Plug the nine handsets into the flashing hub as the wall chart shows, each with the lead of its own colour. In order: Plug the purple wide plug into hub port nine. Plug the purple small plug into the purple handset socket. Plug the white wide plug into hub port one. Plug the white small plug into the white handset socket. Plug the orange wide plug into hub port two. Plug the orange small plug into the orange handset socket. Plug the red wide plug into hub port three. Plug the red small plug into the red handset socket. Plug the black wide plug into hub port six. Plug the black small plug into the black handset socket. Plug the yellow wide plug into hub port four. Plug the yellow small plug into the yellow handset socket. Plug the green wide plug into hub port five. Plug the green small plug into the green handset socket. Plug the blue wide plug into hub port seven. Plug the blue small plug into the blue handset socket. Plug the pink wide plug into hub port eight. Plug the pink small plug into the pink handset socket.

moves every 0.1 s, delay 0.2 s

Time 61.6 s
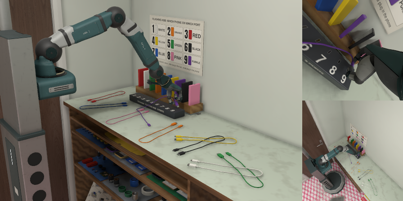C519 R533673731514599490579495562004t518533606i518559608m507545563e458551692

R502468501
R502455501
R502450502
R506449505
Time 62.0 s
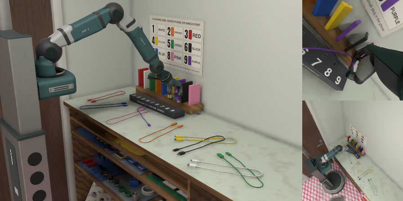C519 R534661732514599490578495562004t518533606i518559608m507545563e455543691

R512453510501500501500
R523470520501501501500
R532487528502501502500
R533501529t500505497
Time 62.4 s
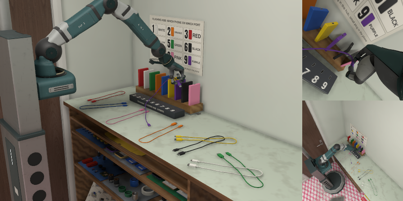C519 R539643737514599491579495561004t518533606i518559608m507545563e451536689

R528506525501500501500
R520509518501500500500t500506497i501494497
R514511512t500507497i501493497
R508511505t500506497i501494497
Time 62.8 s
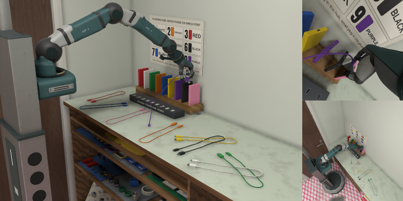C519 R550644746511599492579496561004t518533606i518560608m507545563e456547693

R505510500t501505498i501495498m500501499
R504505495t501504498
R504502493500501499500
R505498494
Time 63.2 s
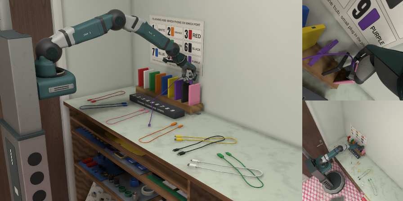C519 R553648748511599493579496561004t518533606i518560608m507545563e458555695

R505496494499500499500
R504495494
R504494494
R504494494
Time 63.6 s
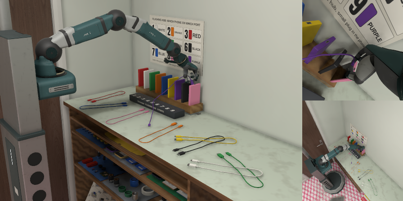C519 R555647745512599492580495560005t519533606i518559608m506546562e459555694

R504494495
R500491498
R494488501
R484490496
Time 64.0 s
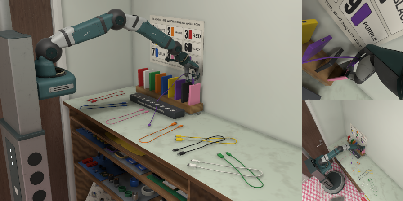C519 R557645744513599491580495560005t519533606i518559608m506546562e459554693

R474494489500499500500
R466496482499499500500
R461500479499499500500t500505497
R464514480t500506496i501494497
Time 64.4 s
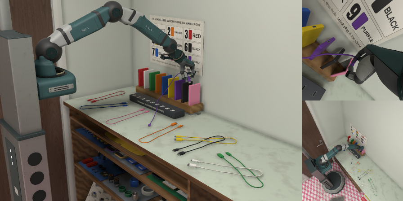C519 R549641741513599491579495561005t519533606i518559608m506546562e455545691

R471529484t500507496i501493497
R482542490t500506497i501494497
R492548495t500504498i501495498
R497546498499499500500
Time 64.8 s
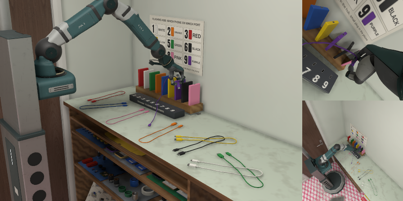C519 R535649733514599491579495561005t519533606i518560608m506546562e451536689

R498541499
R498533499500500500500
R498525499
R499513499
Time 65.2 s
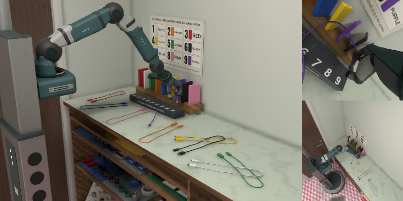C519 R533668732513599490578496562005t519533606i518560608m506546562e456546691

R500504500
R500500500
hold
Rt500505497
R501502498i501494497
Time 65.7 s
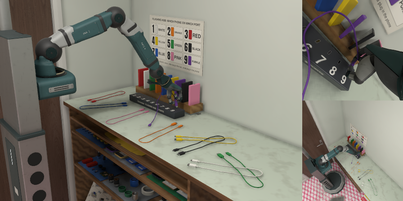C519 R533673732513599490579495562005t519533606i518560608m506546562e458551692

R501505496500500499500
R501506497
R501505498
R502503498499500500500
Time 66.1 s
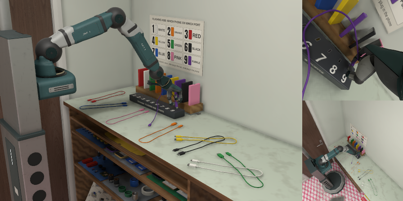C519 R533674731514598490579495562005t519533606i518560608m506546562e459552692

R503502496
R503502496t499507497i501493497
R503502496t499508496i501492496
Rt500509495i502490495
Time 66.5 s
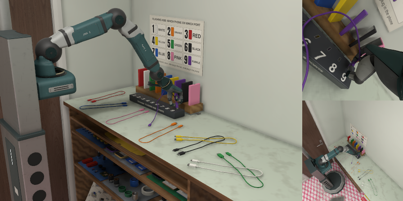C519 R534675730514598489579495562005t519533606i518560608m506546562e459553692

Rt500511494i502489494
Rt500512494i502488494
Ri502487493
hold
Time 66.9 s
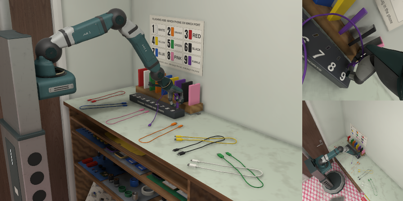C519 R535675729514598489579495561005t519533606i518560608m506546562e460553691

Rt501514492i503486492
R501504499t501515491i503485491
R501507498t501516491i503484491
R501508498
R501509499
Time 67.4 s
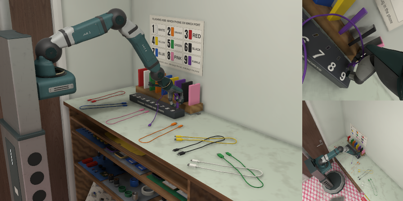C519 R535675729514598489579495561004t519533606i519560608m506546562e460554691

R501510499499499500500t500515493i501483490
R501510499
R501510499
R501509499500500500500
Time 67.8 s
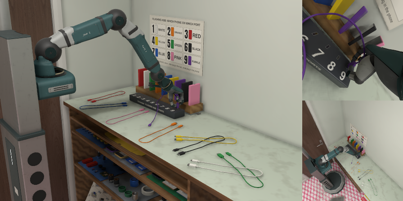C519 R535676728515598489579495562004t518534605i520560608m506546562e460554691

R501509498
hold
R501509498
hold
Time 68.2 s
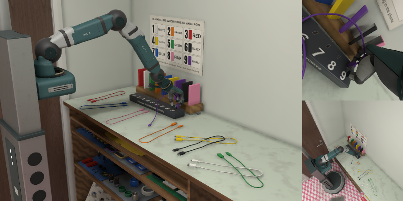C519 R535677728516598489579494562004t518533605i519560608m506546562e460555691

R500510499
R500511500
R499511501
hold
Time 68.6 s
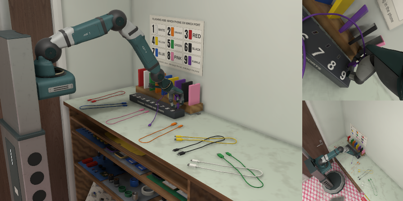C519 R535677728516598489579494561004t518533605i519560608m506546562e460555691

R500511500
hold
hold
hold
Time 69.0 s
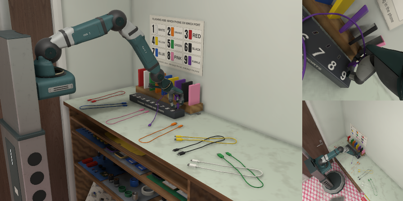C519 R535677728516598489579494561005t518533605i518560608m506546562e460555691

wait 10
R500508500
R499507500
R499508500
R499510500
R499510500
R499509500
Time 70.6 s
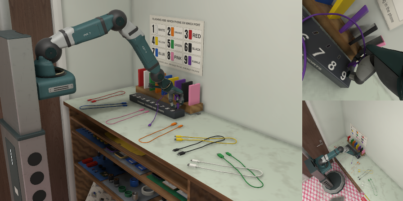C519 R535677729515598489579494562004t518533605i518560608m506546562e460555691

hold
R499509501
hold
R499509501500500501500
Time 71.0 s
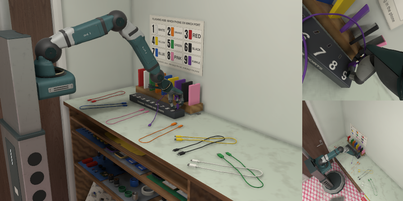C519 R535678729516598489579494562004t517533606i518560608m506545562e460556691

R498510501
hold
R499509500
R500508499
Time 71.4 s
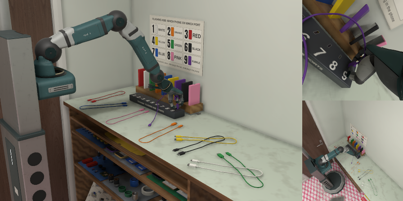C519 R535678729516598490579494561004t517533605i518560608m506545562e460556692

hold
hold
R501504500
R501501500m500500501
R501500500t502511495i502488493m500499503
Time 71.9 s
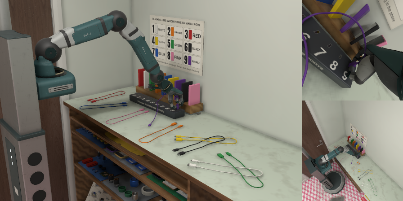C519 R535678729515598490579494561004t517533606i518560608m506545562e460556692

Rt501503499i500497497m500499506
Rt500497500i499503499m500498509
Rt500497500i499505499m500499507
Rt500496501m500500505
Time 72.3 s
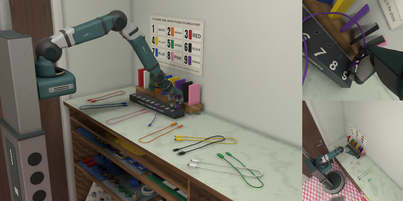C519 R535678729515598489579495561004t517533606i518560608m506544567e460555691

R501500499m500500505
R503495494499500500500t500499500m500501505
R506488489498500499500t500501500i500499500m500501505
R506476489i500499500m500501501
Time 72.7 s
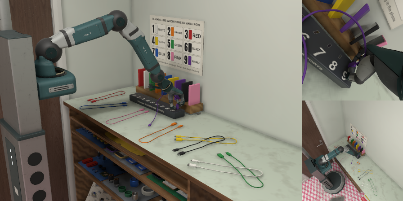C519 R535678728515598489579495561010t517529607i518565608m506543573e460555691

R503467491i500499500m500500499
R498460491500502500500t500503499i500498499m500500497
R492461488502504501500t500501500i500499500m500500499
R483472482505509502500
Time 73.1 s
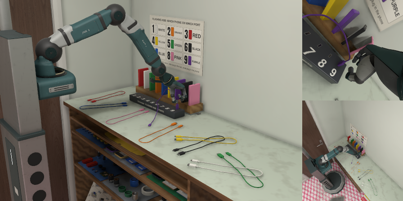C519 R537666724516598488579495561009t517530607i518564608m507544575e459548688

R476487476508513503500t500499500
R473496473509515504500
R472499472509515504500
R472502472510515504500
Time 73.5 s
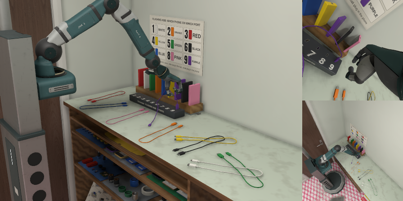C519 R527656715511599496589492546008t517531606i518563608m507544574e452533682

R473507473510516504500
R473515473509515504500
R473522473509515503500
R473528474510515503500
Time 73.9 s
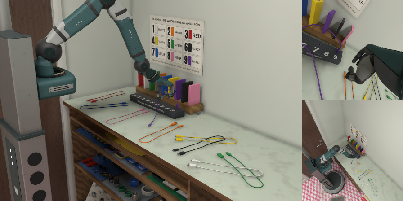C519 R517658705507599507596492526008t517531606i518563608m507544574e450529678

R474531474509515503500
R474533475509515502500
R476531476509514502500
R480526480507512502500
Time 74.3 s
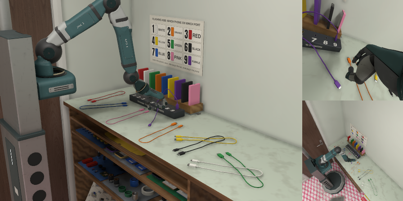C519 R505670695506598520600494502008t517531606i518563608m507544574e454533675

R485519484505509501500
R491510491503505500500
R497504496
hold
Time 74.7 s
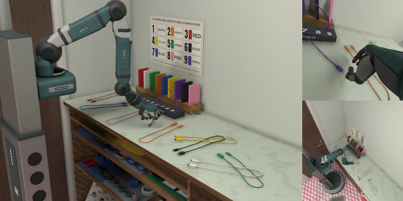C519 R497680687508595529599496485008t517531606i518563608m507544574e461543673

hold
R501507510503501502500
R501514520506503502500
R501517522507503502500
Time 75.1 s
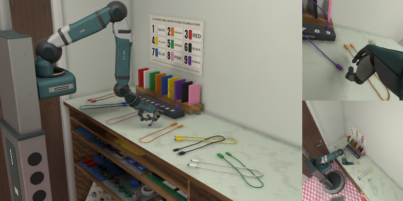C519 R497681689507595530599497484008t517531606i518563608m507544574e462545673

R501515519506503502500
R501512512504502501500
R500511506
R500510502
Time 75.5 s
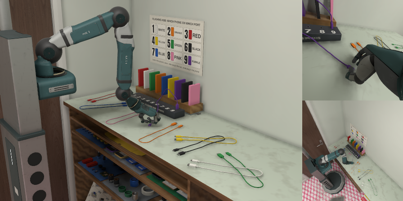C519 R497687696506592538598502480008t517531606i518563608m507544574e463550678

R500508501
hold
R499504500500500501500t500505501i500496501
hold
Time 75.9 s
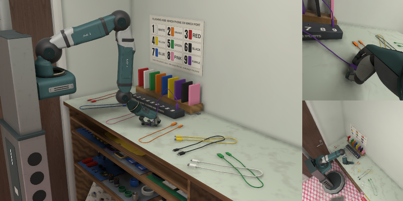C519 R498690697507592538598501480008t518531606i518563607m507544574e465554679

hold
Ri501496501
Rt499498500i500499500
Rt500500499i501498499m500500498
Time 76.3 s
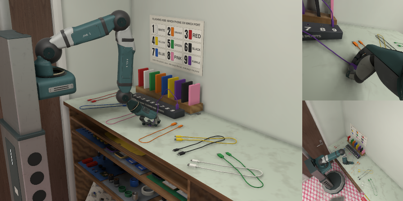C519 R498690697506592538598502480003t518534607i518560608m507544574e465554679

R499504501499499501500t500501498m500500497
R498503501495495500500t500502499i500497499
R499502501491490500500i500498500m500500497
R499501501489487500500m500500497
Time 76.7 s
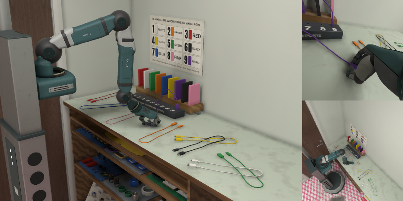C519 R498690697506593537598502481002t519534605i519559606m507544572e465554679

R499501501488486500500
R500501501489486500500t499502500i500497500m500500497
R500501501489486500500
R500501501489486500500m500500497
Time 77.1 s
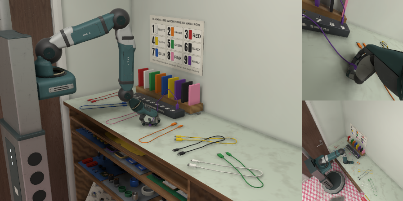C519 R498690697501597523600499500002t519534605i519558607m507544569e464552680

R500501501489485500500
R499500501489485500500
R499500501490486500500
R500500500494491500500
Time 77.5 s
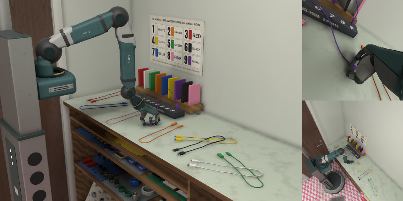C519 R498690696498600507598501521002t518534606i518558607m507544566e463550680

R500499500t500503499m500501499
hold
R500499500t500502499
R500498500m500499501
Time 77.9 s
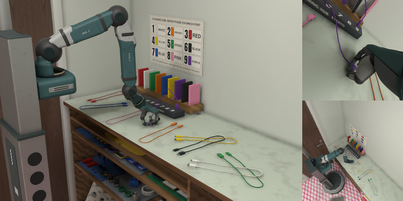C519 R498690696498600499595502531002t518534606i518558608m507545565e462549681

Rm500499502
R500497500m500499503
R500496500
hold
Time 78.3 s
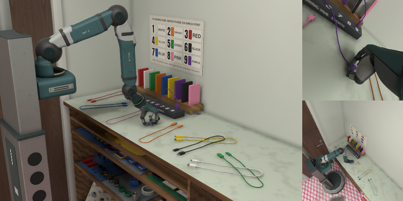C519 R498689696498600499595502531002t518534606i518558608m507544566e462549681

hold
hold
R500504500
R500507500t500501500i500498500
R500505500i500499500
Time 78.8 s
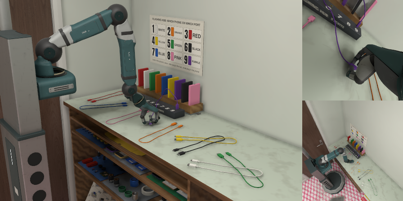C519 R498688696498600499595502531002t518534606i518558608m507544568e461548681

Rt500499500i500501500
Rt500497500i500504500
Rt500496500i499505500
R500501499
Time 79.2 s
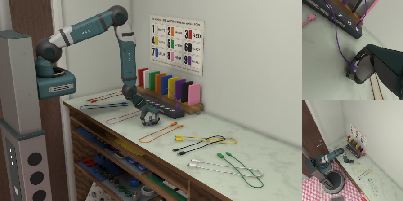C519 R498690696498600500595502531002t518533606i518558608m507544568e462549681

Rt500499500
hold
R500501500500500500500i500502501
R500502500
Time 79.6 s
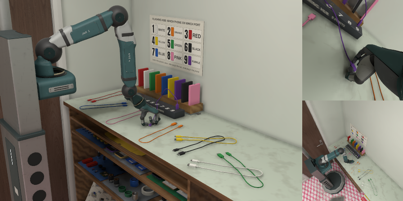C519 R498690696498600499595502531008t518530606i518562607m507544568e462549681

R500503499
hold
Ri499502502
Rt500505500i500497502m500500507
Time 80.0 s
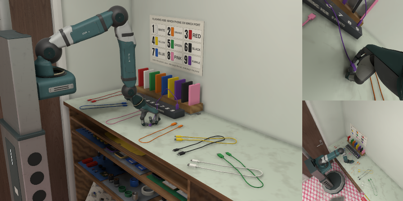C519 R498690696498600500595502531008t518530606i518562607m507544568e462550681

Ri500497501
Ri500496501
Rt500499500i499500500
R499503499t500500499i500498500m500500498
